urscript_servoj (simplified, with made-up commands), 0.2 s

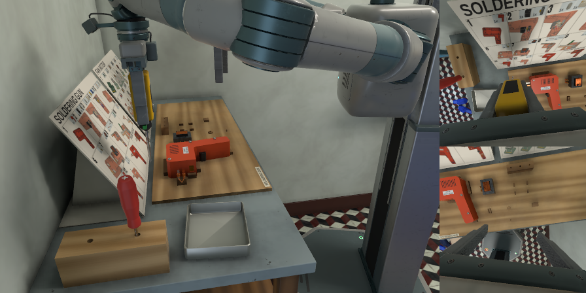R joints 111 27 -94 111 -70 89 -97, 517 -70 220, 0 0 -100, 0 -100 0, 128. L joints 108 50 -95 88 -79 100 -125, 641 367 227, 0 1 -100, 29 -96 -1, 42. Torso joints 639. Base. Camera 367 1041 475, 13 -89 -43, -99 -13 -3
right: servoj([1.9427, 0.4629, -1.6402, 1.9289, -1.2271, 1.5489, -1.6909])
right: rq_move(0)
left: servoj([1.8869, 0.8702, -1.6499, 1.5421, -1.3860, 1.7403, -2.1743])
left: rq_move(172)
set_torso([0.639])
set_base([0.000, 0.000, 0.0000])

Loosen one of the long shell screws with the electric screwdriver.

left: servoj([1.8657, 0.7953, -1.6272, 1.6319, -1.3597, 1.7109, -2.0080])
left: rq_move(191)
set_base([0.000, 0.000, -0.0002])
